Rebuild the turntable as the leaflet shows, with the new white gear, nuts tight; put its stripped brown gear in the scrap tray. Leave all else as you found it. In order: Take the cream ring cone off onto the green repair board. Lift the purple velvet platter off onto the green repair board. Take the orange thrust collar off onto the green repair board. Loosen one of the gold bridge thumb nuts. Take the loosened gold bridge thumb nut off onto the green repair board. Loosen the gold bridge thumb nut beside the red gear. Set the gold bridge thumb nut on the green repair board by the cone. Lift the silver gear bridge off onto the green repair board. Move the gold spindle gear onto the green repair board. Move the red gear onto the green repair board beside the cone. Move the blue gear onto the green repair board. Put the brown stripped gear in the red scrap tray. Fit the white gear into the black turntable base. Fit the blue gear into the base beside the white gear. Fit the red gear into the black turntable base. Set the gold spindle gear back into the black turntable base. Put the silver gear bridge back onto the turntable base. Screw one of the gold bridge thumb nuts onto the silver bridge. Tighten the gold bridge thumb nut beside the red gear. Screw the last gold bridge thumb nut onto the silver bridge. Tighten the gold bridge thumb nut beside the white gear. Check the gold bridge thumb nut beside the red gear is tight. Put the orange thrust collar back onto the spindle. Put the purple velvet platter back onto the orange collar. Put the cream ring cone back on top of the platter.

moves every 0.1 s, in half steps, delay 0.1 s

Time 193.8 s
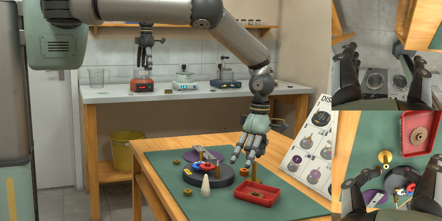C514 R569604508497600496436495423025t500478629i523598633m500520631r477602629e519494472 L477546668501600500528499404126t500576645i523426647m500426647r477426647e407441667

R498526496i500504496
R496536496
R498538498
R498534498
R498522498t500502500m500498500
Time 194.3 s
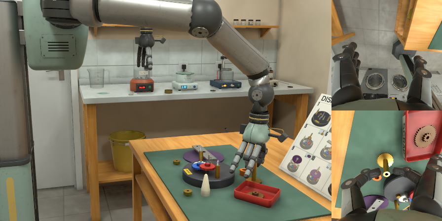C514 R569612508497600496436495423025t500478629i523598633m500520631r477602629e519499474 L477546668501600500528499404126t500576645i523426647m500426647r477426647e407441667

Rt500505500m500495500
R498500498500502500500
Rt500504500m500495500
Rt500503500m500495500
Rt500503500m500495500
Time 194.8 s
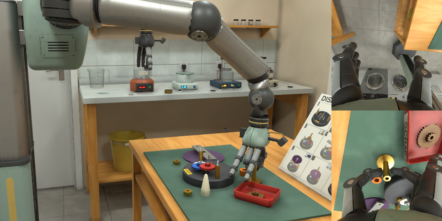C514 R569614508496600496435495424015t500483629i523598633m500515631r477602629e519502476 L477546668501600500528499404126t500576645i523426647m500426647r477426647e407441667

Rt500503500m500495500
Rt500499500m500499500
Rt500501498i500503497m500496497r500499501
R498498498t500504497i500501500m500492495r500496503
R498490498t500506496i500497502m500490494r500493506
R498476498t500505497i500495504r500494505
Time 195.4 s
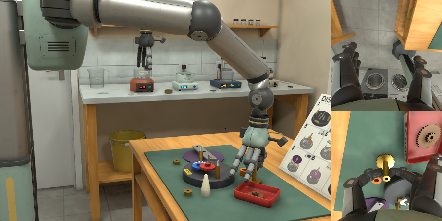C514 R569614508496600496435495424010t500484629i523598634m500511630r477600632e519502476 L477547668501600500528499404126t500576645i523426647m500426647r477426647e407441667

R496454498500502500500t500506497i500494505m500491495r500494505
R488436499500504500500i500493505r500494505
R472422503500512500500t500506497i500495503r500494504
R456418507500520500500i500497502
R441426512500528500500i500496502r500496502
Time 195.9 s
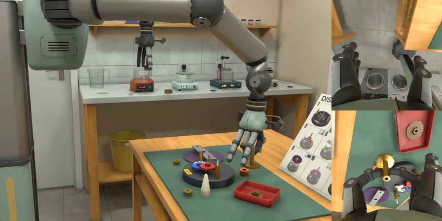C514 R565599509497600496430495428009t500484628i523589640m500511630r477590639e519493469 L477547668501600500528499404126t500576645i523426647m500426647r477426647e407441667

R427438516500534502500t500506497i500495503r500495503e491466459
R417454517500540502500r500494503
R413468517500542502500i500496502r500494503
R417486517500540500500
R425498516500536500500r500496502e497496488
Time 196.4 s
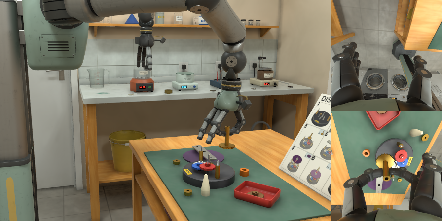C514 R545587514496600498410495456009t500484628i523583643m500511630r477583643e516486457 L477546668501600500528499404126t500576645i523426647m500426647r477426647e408441667

R445512512500526502500i500497501r500496502e501494506 Le506502499
R465520508500518502500e503502508
R482522502
R494516499i500498501r500498500
hold
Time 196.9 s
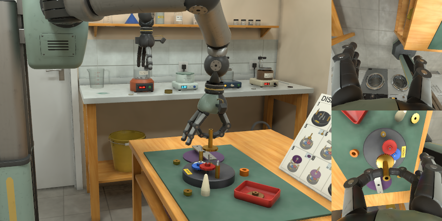C514 R534591517495600499404495473009t500484628i523580644m500511630r477579645e516486455 L477546668501600500528499404126t500576645i523426647m500426647r477426647e408440667

R498500498
hold
hold
hold
R498502500
R498504500500500502500
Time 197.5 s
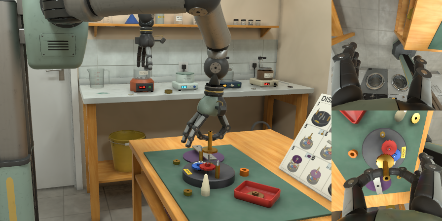C514 R534592516495600499404495473009t500485628i523578645m500511630r477577645e516487455 L477546668501600500528499404126t500576645i523426647m500426647r477426647e408441667

R498504500
R498504500
R498508498
R498510498
R498510498
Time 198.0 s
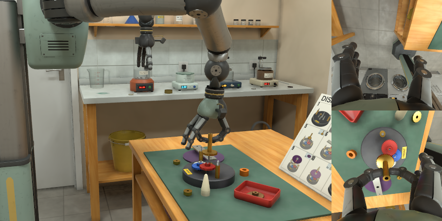C514 R534594517494600499404494473009t500484628i523578645m500511630r477577645e516488456 L477546668501600500528499404126t500576645i523426647m500426647r477426647e408441667

R498510498
R498506498
hold
R498498498
hold
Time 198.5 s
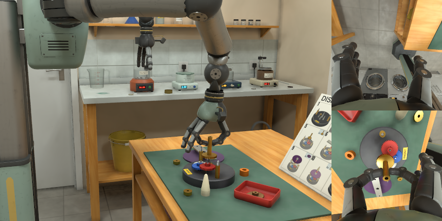C514 R534596517494600499404494473009t500484628i523578645m500511630r477577645e516490457 L477546668501600500528499404126t500576645i523426647m500426647r477426647e408441667

R498500498
R498508498
R498518498
R498520498
R498516498t500505498m500493497
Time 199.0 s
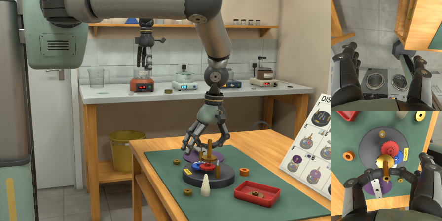C514 R534599517494600499404493473009t500484628i523578645m500511630r477577645e516491457 L477546668501600500528499404126t500576645i523426647m500426647r477426647e408441667

Rt500502499m500497499
Rt500499500m500500499
Rm500500499
Rt500499500m500500499
Rt500499500m500501500
Rt500497500i500503499m500504500r500503499
Rt500493501i500510495m500508500r500510495
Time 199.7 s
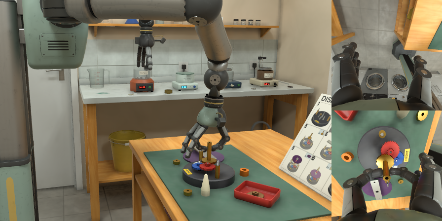C514 R534601517494600499404494473013t500483629i523578645m500513630r477577645e516492458 L477546668501600500528499404126t500576645i523426647m500426647r477426647e408441667

Rt500494500i500514492r500514493
Rt500497500i500514492m500504500r500517490
R498496498i500512491r500515490
R498482498i500511492r500511492
R500468498
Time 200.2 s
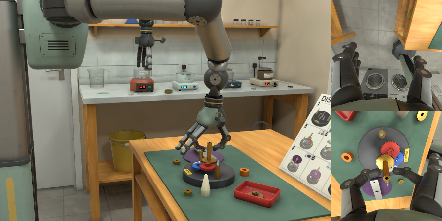C514 R534600517494600499404494473024t500478628i523596635m500520630r477597633e516492457 L477547668501600500528499404126t500576645i523426647m500426647r477426647e408441667

R500460498i500505496r500503497
R496460498r500501499
R498474498r500501499
R498490498t500501500i500501499r500504497
hold
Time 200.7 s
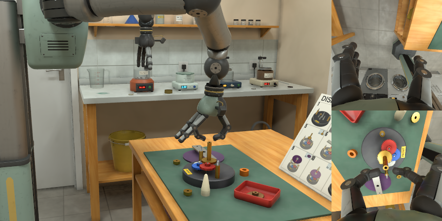C514 R534592517494600499404494473024t500478629i523602630m500520630r477600631e516488455 L476546668501600500528499404126t500576645i523426647m500426647r477426647e408441667

Rr500502498
hold
Rt500495506m500505506
Rt500481515m500521515
Rt500462518m500540517
Rt500454511m500545510
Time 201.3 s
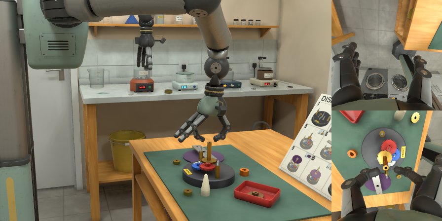C514 R534592517494600499404494473036t500473635i523603629m500527637r477603629e516488455 L477546668501600500528500404126t500576645i523426647m500426647r477426647e408441667

Rt500466503m500530502
Rt500479498m500517498
Rt500489498
hold
R498498500t500502499m500499499
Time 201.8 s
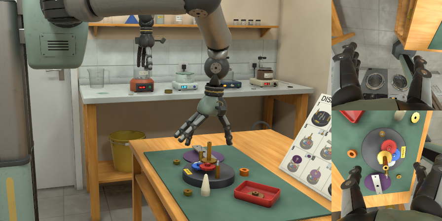C514 R534592517494600499404494473126t500427646i523603629m500572647r477603629e516488455 L477546668501600500528499404126t500576645i523426647m500426647r477426647e408441667

R499494512t500508500m500495500
R499492528500500498500t500511500m500492500
R499494550t500510499m500490500e513496549
R502500570500500496500t500509499m500490500e516500571
R502506590502500496500t500507499m500490499e515508585
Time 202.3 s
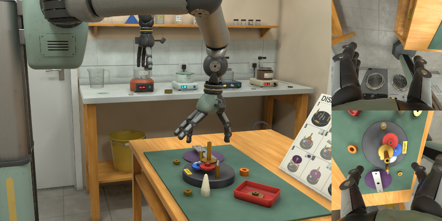C514 R534591523494600499404494473112t500435646i523603629m500565647r477603629e517487461 L477546668501600500528500404126t500576645i523426647m500426647r477426647e408441667

R501512602502500496500t500506500m500489500
R501520602502500496500t500505500m500489500
R499524601502500496500t500506500m500489500
R500526589502500496500t500507500m500489500
R500530576502500496500t500508500m500488500
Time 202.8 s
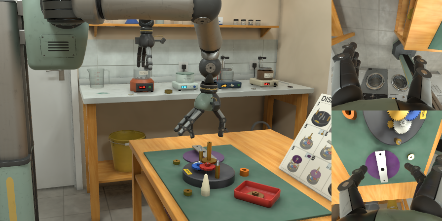C514 R535596550498600499404497473087t500444645i523603629m500548647r477603629e520491486 L477547668501600500528499404126t500576645i523426647m500426647r477426647e408441667

R500534552t500509500m500488500
R499534532502500498500t500509500m500495500
R500530514t500509500m500495500
R498520502t500508500
R498510496t500508500
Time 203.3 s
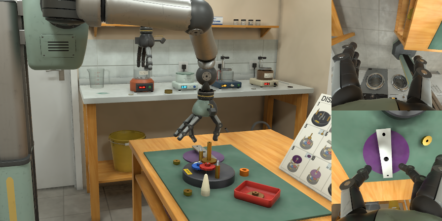C514 R535604564499600500404499473063t500455645i523603629m500536647r477603629e517498501 L477547668501600500528499404126t500576645i523426647m500426647r477426647e408441667

Rt500504500
Rt500505500
Rt500501500m500498500
Rt500504499i500498502m500493499r500498502
Rt500502500i500499500m500500499r500499500
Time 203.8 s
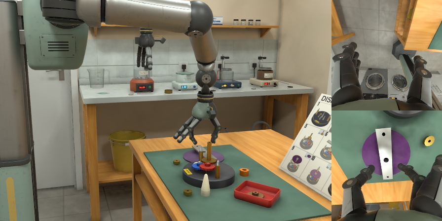C514 R535606564500600500404500473053t500462645i523603629m500533647r477603629e517499501 L476546668501600500528499404126t500576645i523426647m500426647r477426647e407441667

Rt500503500m500502500
Ri500500499r500501499
R498500498t500501500i500504496
R500510498i500504496
R500524496
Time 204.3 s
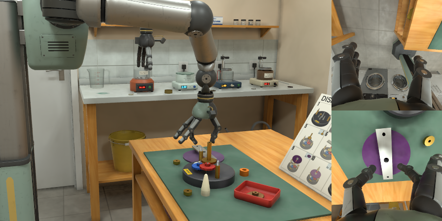C514 R535606564500600500404500473050t500465645i523598633m500533646r477603629e517499501 L477547668501600500528499404126t500576645i523426647m500426647r477426647e408441667

R500534496
R498540498t500502500m500499500
R498534498t500505500m500495500
R498522498t500509500m500492500
R498510498t500511500m500489500
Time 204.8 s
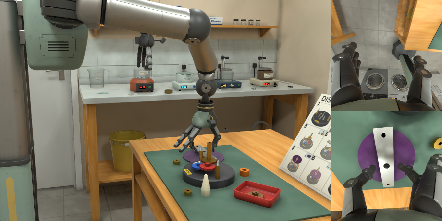C514 R535615564499600500404499473048t500467645i523598633m500532647r477603629e516505503 L477547668501600500528499404126t500576645i523426647m500426647r477426647e408441667

Rt500503499i500504496m500497499
Rt500508498i500503498m500489497r500497503
Rt500513496i500499500m500481494r500494505
Rt500518494i500496503m500475491r500494505
Ri500494505r500494505
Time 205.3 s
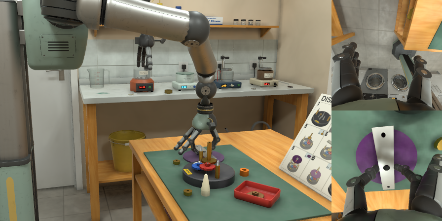C514 R535617564500600500404500473031t500474645i523599633m500523646r477601631e516506503 L477547668501600500528499404126t500576645i523426647m500426647r477426647e408441667

Rt500518494i500493505m500476491r500494505
Ri500493505r500494505
Ri500494504r500493505
R498490496i500494504m500475491
R498478496
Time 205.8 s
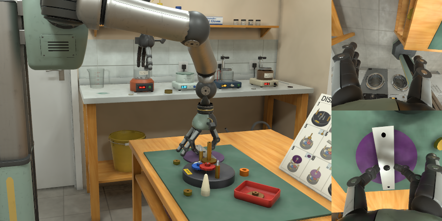C514 R535617564500600500404500473030t500475644i523589639m500523646r477592638e516506503 L477547668501600500528499404126t500576645i523426647m500426647r477426647e408441667

R499458494t500517494r500498501
R499440490e508456485
R499424474500500502500r500497501
R499416456498500504500r500496502
R499418438499500506500r500496502
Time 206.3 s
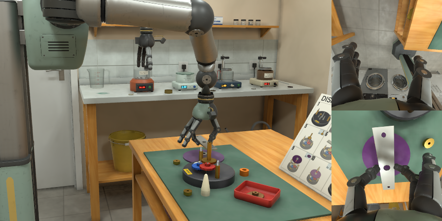C514 R535604561500600500404500473030t500476644i523585642m500523646r477587641e518497498 L477547668501600500528499404126t500576645i523426647m500426647r477426647e407441667

R500426424497500508500r500495503
R498438412497500508500
R500450405497500508500e498450426
R499462401497500510500e493452432
R499472401497500510500e490470429
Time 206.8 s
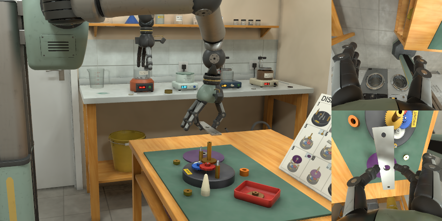C514 R535586541493600498404493473030t500476644i523585642m500523646r477581644e520484478 L477546668501600500528499404126t500576645i523426647m500426647r477426647e407441667

R496488412497500508500e490488441
R498500426499500508500
R500512444499500506500
R500520464498500504500
R498524482
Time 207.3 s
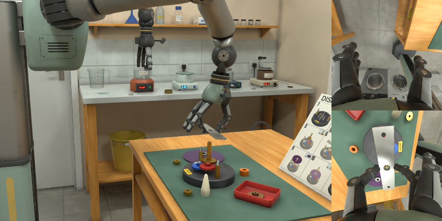C514 R535584519486599497405486473030t500476644i523585642m500523646r477580645e517480462 L476546668501600500528499404126t500576645i523426647m500426647r477426647e407441667

R497518494
R498508498
R498502498
hold
hold
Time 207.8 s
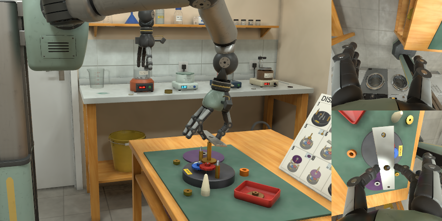C514 R535588517485599496405484473030t500476644i523585642m500523646r477580645e517482461 L477547668501600500528499404126t500576645i523426647m500426647r477426647e407441667

hold
R498504498498500500500
R498508500496500502500
R498510500
R500510498
R496506496
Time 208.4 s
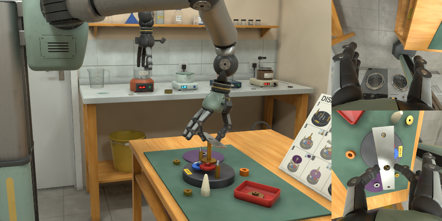C514 R535590517484598494405483474030t500476644i523585642m500523646r477580645e517484463 L477547668501600500528499404126t500576645i523426647m500426647r477426647e407441667

R491500495
R489498495
R492500497502500498500
R492500497503500492500
R494502497504500485500
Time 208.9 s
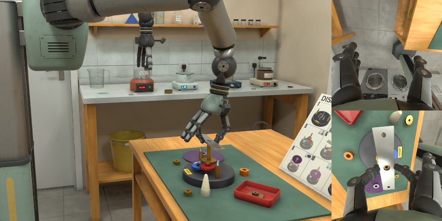C514 R534591517485599495405484474030t500476644i523585642m500523646r477580645e517484462 L476546668501600500528499404126t500576645i523426647m500426647r477426647e407441667

R496502496506500481500
R496502498506500481500
R500502498
R502504500502500496500
hold
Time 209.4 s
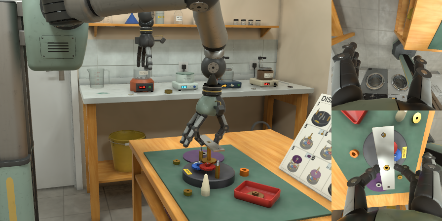C514 R534592517498600499404498473030t500476644i523585642m500523646r477580645e516484456 L476546668501600500528499404126t500576645i523426647m500426647r477426647e407441667

hold
hold
hold
R498510498
R500522498
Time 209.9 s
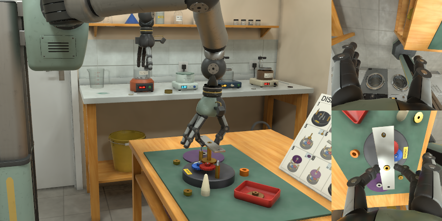C514 R534593517499600499404498473030t500476644i523585642m500523646r477580645e516485456 L477546668501600500528499404126t500576645i523426647m500426647r477426647e407441667

R500526498
R498522500500500498500
R496518498
R498514496
R500512498
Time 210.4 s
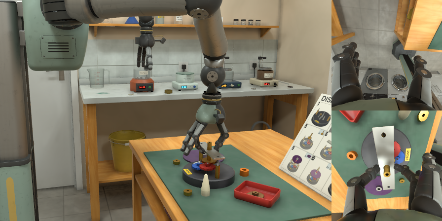C514 R534599517499600499404499473030t500476644i523585642m500523646r477580645e516488457 L477547668501600500528499404126t500576645i523426647m500426647r477426647e407441667

R498510498
R498506498
hold
hold
hold
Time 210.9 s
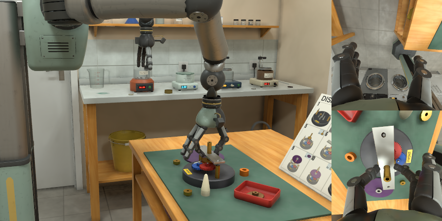C514 R534601517499600499404499473030t500476644i523585642m500523646r477580645e516490458 L477546668501600500528499404126t500576645i523426647m500426647r477426647e407441667

R498504498
R498510498
R498512498e505504510
R498510498t500512496m500480493e505500510
Rt500504499m500493498
R498496498t500499500m500500501
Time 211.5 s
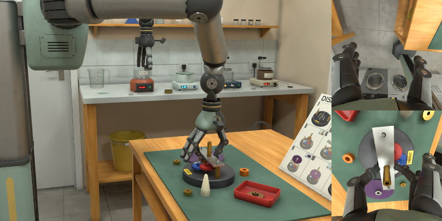C514 R534604517499600498404499473030t500475644i523585642m500523646r477580645e517491459 L477546668501600500528500404126t500576645i523426647m500426647r477426647e407441667

Rm500501500
Rt500499500
Rm500500499
Rt500497500m500502500
Rt500493500i500506496m500507500r500507496
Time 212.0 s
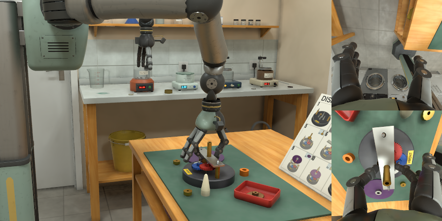C514 R534604517499600499404499473035t500473645i523585642m500526647r477580645e517490459 L477546668501600500528499404126t500576645i523426647m500426647r477426647e407441667

Rt500492500i500510493m500508500r500512493
Rt500494500i500513491m500506500r500516489
Ri500510492r500515489
R500490498t500504500i500509492m500495500r500512491
R500476498i500506495m500495500
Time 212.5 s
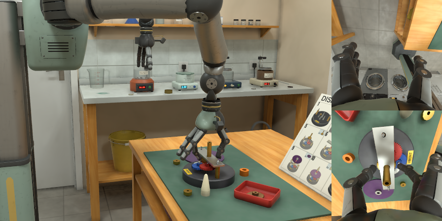C514 R534604517499600499404499473049t500466645i523597634m500533647r477595635e517490459 L477546668501600500528499404126t500576645i523426647m500426647r477426647e407441667

R498460500m500495500
R498446500i500501499m500496499
R497440494500496500500t500508498i500497503m500488497r500499501
R490442485500488500500t500501500i500499500m500498500r500501499
R483452472502476500500i500501499m500502501r500502498
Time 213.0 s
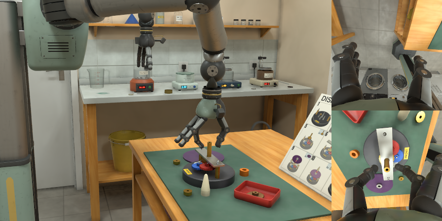C514 R534593517499600499404499472036t500471645i523602630m500525646r477601631e516484456 L477547668501600500528499404126t500576645i523426647m500426647r477426647e407441667

R473468453502460500500r500502498
R463492434500444502500
R453514419500432502500
R448538413502426502500r500503497e459526422
R451554419502428500500e458550426
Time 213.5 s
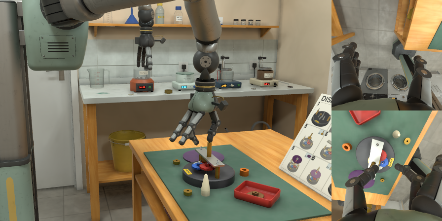C514 R526587503500600499424499435037t500472645i523603629m500526646r477601631e509480441 L477546668501600500528499404126t500576645i523426647m500426647r477426647e407441667

R458566430500438500500e463554440
R466572443500450500500
R476568462500466500500
R485560477500480500500e491538489
R493544491500492500500e496536496
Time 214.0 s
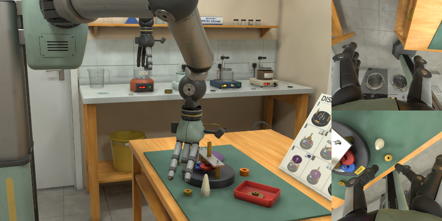C514 R516605485500600500467500406037t500472645i523603629m500527646r477601631e500492427 L477546667501600500528500404126t500576645i523426647m500426647r477426647e408441667

R496528496
R498514500
hold
hold
hold
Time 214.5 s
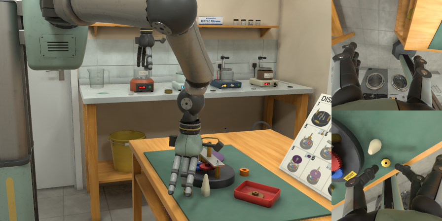C514 R516613484500600500471500404037t500472645i523603629m500527646r477601631e499498426 L477546668501600500528500404126t500576645i523426647m500426647r477426647e408441667

hold
hold
R498514500502498500500
R498528500t500501500m500498500r500502498
R498528500t500505500m500495500
R500522500t500508500m500492500
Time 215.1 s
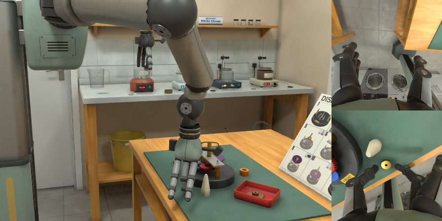C514 R516617484500600500471500404036t500472645i523603629m500526646r477600631e500499427 L477546668501600500528500404126t500576645i523426647m500426647r477426647e408441667

R500512500t500510500m500495500
Rt500504500m500495500
Rt500505500m500495500
Rt500507498i500498502m500488496r500501499
Rt500515494i500494505m500476489r500499501
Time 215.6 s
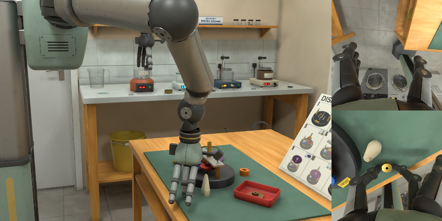C514 R516619485500600500471500404022t500479645i523603629m500519647r477600632e500501428 L477546668501600500528500404126t500576645i523426647m500426647r477426647e408441667

Rt500521490m500468483r500495504
R498498500i500494505m500470484r500494505
R498488500i500494505r500493505
R498476500i500494505m500469484r500494504
R500458500500498500500t500514494i500493505m500476489r500495503
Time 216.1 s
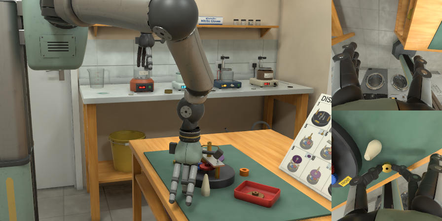C514 R516617485500600500471500404018t500482644i523595636m500517646r477592638e500500428 L477546668501600500528500404126t500576645i523426647m500426647r477426647e408441667

R504442504500490500500t500508498i500493504m500486495r500494504
R517428510500476500500t500507498i500496503r500493504
R528420521500460500500i500495503
R539428528500444500500t500511496i500495503m500483493r500497501e523458526
R548438535500430500500t500510496i500499500m500485494r500497501
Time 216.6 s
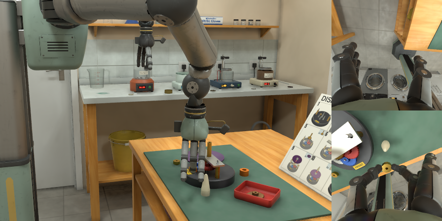C514 R520600488500600501494501400020t500480645i523587642m500517646r477583643e499493426 L476546667501600500528500404126t500576645i523426647m500426647r477426647e408441667

R550456537500428500500t500512495i500505497m500482492r500497501
R550470535500428500500t500514494m500478490r500496502
R550484533500430500500t500516493m500475488r500496502
R546492531500432500500t500518492m500472486
R535504522500448500500t500520491m500469484
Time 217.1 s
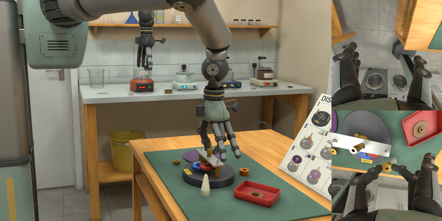C514 R534591498500600500558500419018t500481644i523588641m500517646r477579645e507486436 L477546668501600500528500404126t500576645i523426647m500426647r477426647e408441667

R522514516500466500500
R509518507500484500500t500521491m500468484e510504519
R500516500t500515494m500476489r500499500e505504510
R498508498500500498500t500509497i500499500m500485494r500498501e502504502
Rm500486495r500499500e502500502
